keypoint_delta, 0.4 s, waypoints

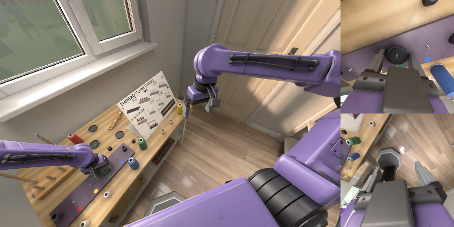R 112 354 317, 0 100 0, 95 0 31, 94. L -360 662 171, 0 100 0, 90 0 43, 68. Base. Camera 695, 0 76 65, 100 0 0

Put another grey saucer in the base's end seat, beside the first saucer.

L500464504 B500500500
